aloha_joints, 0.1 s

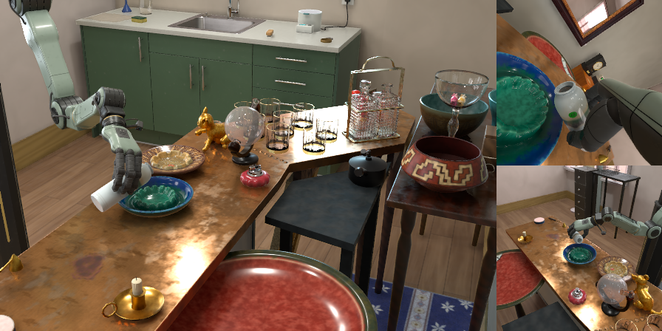R joints 73 26 92 -20 -66 -4, 220 -694 95, -29 -32 -90, 26 -93 25, 49, tips 20 23 149, 28 89 150, 6 92 149, -15 86 146. Torso joints 683. Camera 4 -2088 806, 35 83 -43, 92 -38 1
[1.273, 0.455, 1.613, -0.345, -1.160, -0.074, 0.43, 0.020, 0.023, 0.149, 0.028, 0.089, 0.150, 0.006, 0.092, 0.149, -0.015, 0.086, 0.146, 0.683]

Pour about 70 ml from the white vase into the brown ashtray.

[1.265, 0.453, 1.613, -0.364, -1.159, -0.077, 0.30, 0.020, 0.060, 0.138, 0.027, 0.066, 0.145, 0.005, 0.083, 0.147, -0.015, 0.079, 0.144, 0.683]
